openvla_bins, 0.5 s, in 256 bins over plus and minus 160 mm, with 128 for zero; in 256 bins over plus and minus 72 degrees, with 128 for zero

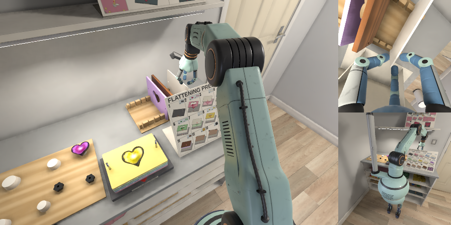R 85 -169 840, -8 58 81, 86 -37 36, 27, tips 0 -21 146, 19 11 147, -19 11 147. Base. Head -27 46. Camera 1561, 0 -69 -72

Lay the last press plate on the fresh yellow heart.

128 128 128 128 128 128 50 128 128 128 128 128 128 128 128 128 133 110 128 128 128
